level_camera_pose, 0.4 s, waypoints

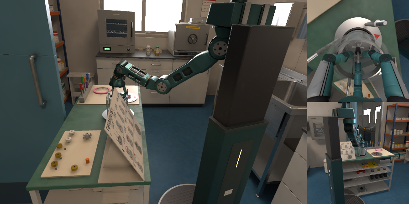R -204 533 1148, 0 100 0, 65 0 -76, 27, tips 0 -22 152, 19 11 152, -18 11 152. Base. Camera 655, 2 43 90, 100 -5 0
R449633537500600500565500424027t500500500i500500500m500500500 B500500500

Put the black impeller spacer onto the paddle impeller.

R449629537500600500565500424028m498501500
